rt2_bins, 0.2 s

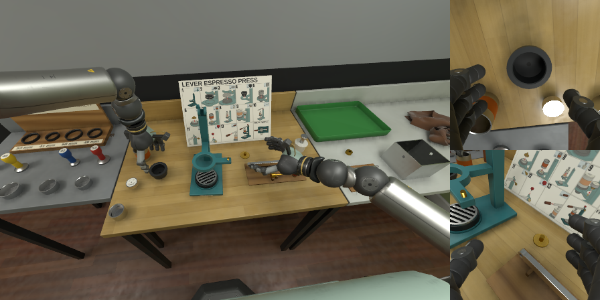R 537 -200 145, 71 58 -41, 69 -69 21, 97, tips 0 -58 145, 23 56 147, 0 56 147, -23 57 147. L 601 213 114, 1 0 -100, -97 22 -1, 90, tips 0 54 145, 23 -52 147, 0 -53 147, -23 -53 147. Base. Camera 133 -11 641, 67 -8 -74, -13 -99 0

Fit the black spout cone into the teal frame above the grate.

0 128 128 128 128 128 128 59 128 128 128 128 128 128 128 128 128 128 128 128 125 124 113 128 128 128 73 128 128 128 128 128 128 128 128 128 128 128 128 128 128 128
